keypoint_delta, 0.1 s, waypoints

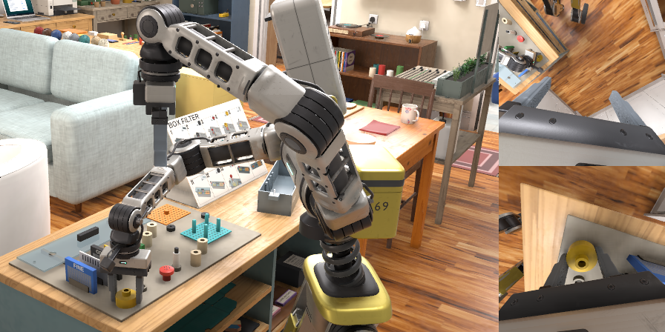R -254 852 1325, 0 100 0, -100 0 8, 50. L -134 366 1038, 0 100 0, 12 0 -99, 110. Base. Camera 878, 2 35 94, 100 -5 0

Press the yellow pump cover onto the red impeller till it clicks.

R500500500490499500510500499 L499500501 B500500500
